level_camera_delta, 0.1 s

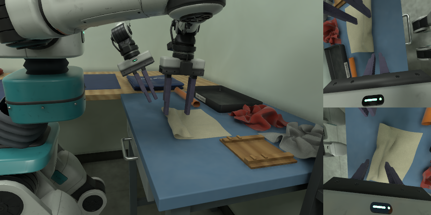R 55 219 644, -6 100 0, 97 6 25, 60. L -31 218 785, 45 88 -13, -88 41 -23, 14. Base. Camera 1087, 1 31 95, 100 -3 0

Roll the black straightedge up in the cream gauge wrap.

R498511501500500496500 L494500507502499498504 B500500500
